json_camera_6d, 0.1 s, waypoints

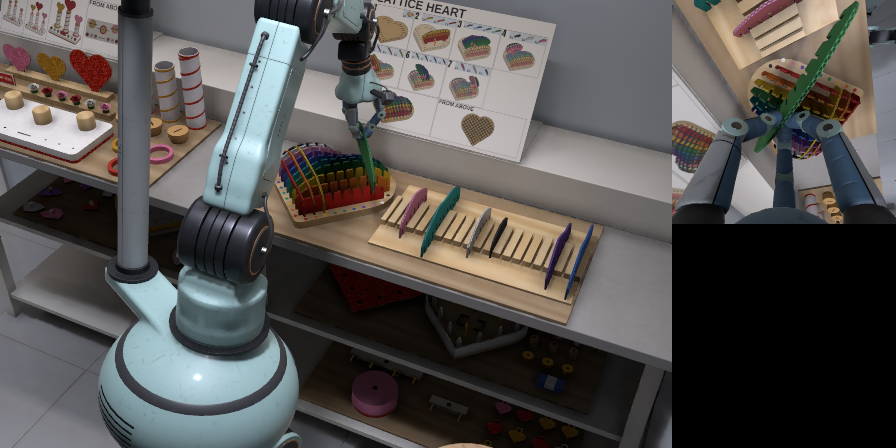R 54 -193 1789, 8 78 62, -98 17 -9, 1, tips 0 -10 147, 6 5 146, -6 4 146. Base. Camera 1906, 0 -79 -61
{"arm": {"position": [0.054, -0.193, 1.789], "rotation": [0.176, 0.596, -0.783, -0.981, 0.171, -0.090], "gripper": 0.001, "thumb": [0.000, -0.010, 0.147], "index": [0.006, 0.005, 0.146], "middle": [-0.006, 0.004, 0.146]}, "base": [0.000, 0.000, 0.000]}

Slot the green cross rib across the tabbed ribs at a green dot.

{"arm": {"position": [0.027, -0.202, 1.800], "rotation": [0.153, 0.603, -0.783, -0.986, 0.150, -0.077], "gripper": 0.000, "thumb": [-0.001, 0.001, 0.141], "index": [-0.004, -0.002, 0.139], "middle": [0.005, -0.006, 0.138]}, "base": [-0.001, 0.000, 0.000]}
